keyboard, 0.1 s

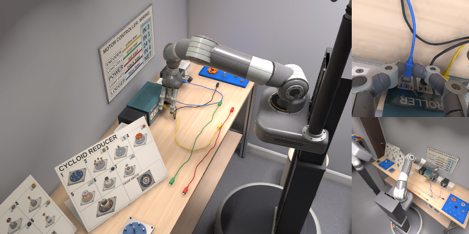R -37 1286 1555, -5 100 0, -27 -1 -96, 8, tips 0 -19 175, 30 97 176, 0 12 177, -30 103 173. Camera 1346, -1 68 74, 100 1 0

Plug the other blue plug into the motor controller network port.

> a2 w1 x8
